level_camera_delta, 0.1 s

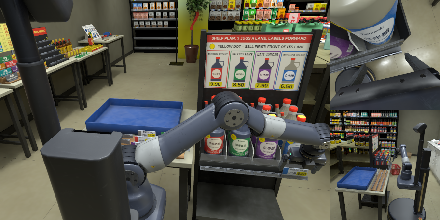R 519 609 688, 8 93 36, 98 -1 -18, 110. Base. Camera 642, -1 44 90, 100 2 0

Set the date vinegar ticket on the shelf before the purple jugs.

R462482514500500500500
